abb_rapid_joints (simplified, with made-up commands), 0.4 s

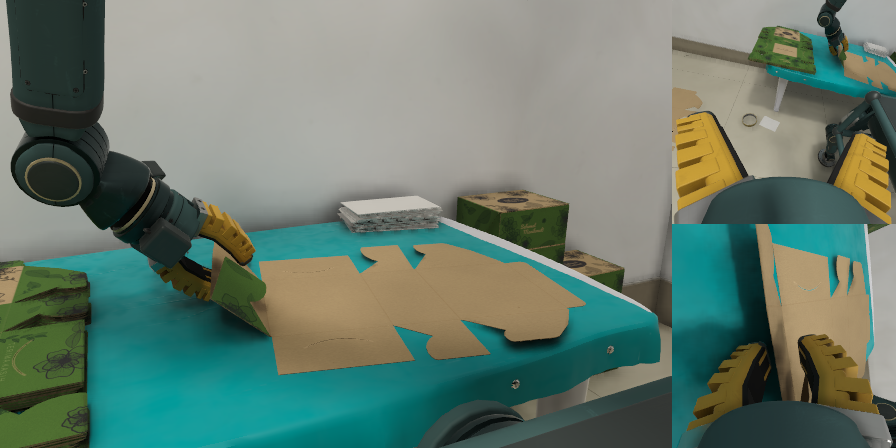R joints 55 104 -31 38 -27 54 -107, 165 -600 391, -72 -12 -68, -69 15 71, 29. L joints 42 88 21 88 25 38 33, 463 58 572, -2 -92 -39, -100 0 5, 87. Torso joints 31. Camera 277 -23 604, -38 -88 -28, -92 39 -1
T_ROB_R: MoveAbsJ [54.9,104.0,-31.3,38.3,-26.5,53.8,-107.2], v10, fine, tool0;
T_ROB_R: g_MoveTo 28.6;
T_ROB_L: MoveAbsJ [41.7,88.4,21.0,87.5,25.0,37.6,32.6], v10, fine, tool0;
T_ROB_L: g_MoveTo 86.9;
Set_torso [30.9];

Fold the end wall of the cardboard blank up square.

T_ROB_R: MoveAbsJ [55.5,104.8,-31.3,37.0,-26.6,54.0,-107.5], v20, fine, tool0;
T_ROB_R: g_MoveTo 1.9;
T_ROB_L: g_MoveTo 87.0;
